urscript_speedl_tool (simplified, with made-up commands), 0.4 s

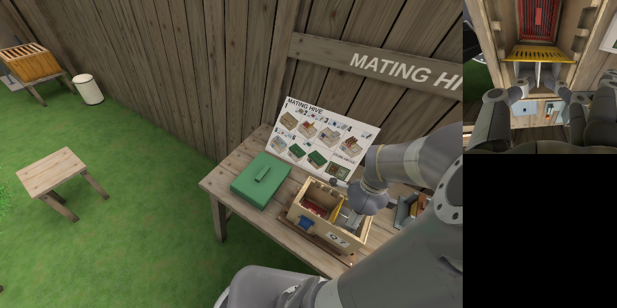R 413 614 292, 17 98 1, 59 -11 80, 17, tips 0 -22 176, 30 120 161, 0 19 178, -30 124 157. Base. Head 9 47. Camera 1566, 0 73 68, 100 0 0

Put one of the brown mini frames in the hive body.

speedl(in_tool([-0.109, 0.120, -0.059, -0.06, 0.10, -0.55]), a=5)
rq_move(225)
set_thumb([0.000, 0.000, 0.000])
set_index([0.000, 0.002, 0.000])
set_middle([0.000, 0.000, 0.000])
set_ring([0.000, 0.002, 0.001])
set_base([0.000, 0.000, 0.000])
set_head([0.00, 0.00])
